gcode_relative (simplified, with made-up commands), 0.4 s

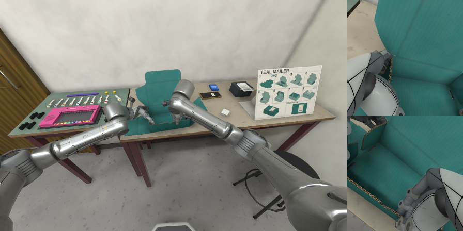R 627 -40 915, -27 -6 -96, 94 19 -27, 0, tips 16 34 132, 24 47 132, 7 49 132, -11 48 129. L 675 87 919, 4 -83 -55, -92 -25 31, 104, tips 6 39 115, 24 -144 110, 6 -143 112, -11 -143 108. Base. Camera 138 -2 1424, 73 -3 -69, -5 -100 0

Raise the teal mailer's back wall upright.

T1 G91 G1 X-0.3 Y0.0 Z0.2
T2 G91 G1 X-1.3 Y-1.1 Z-7.5 A1.3 B-4.8 C0.8 S103.7
T2 M100 (index) 0.2 1.1 0.5
